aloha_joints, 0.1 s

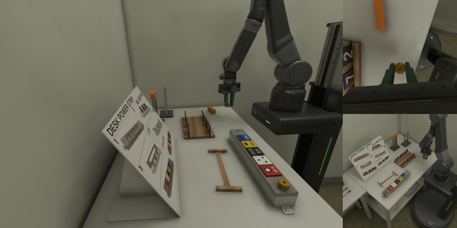R joints 9 31 126 0 26 -114, 310 -107 89, -5 1 -100, -96 -26 4, 24. Torso joints 489. Base. Camera 651 807 418, -1 -93 -37, -100 3 -6
[0.161, 0.543, 2.198, -0.006, 0.446, -1.994, 0.22, 0.489, 0.000, 0.000, 0.000]

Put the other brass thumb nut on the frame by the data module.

[-0.069, 0.504, 2.197, 0.032, 0.492, -2.231, 0.10, 0.489, 0.000, 0.000, 0.000]
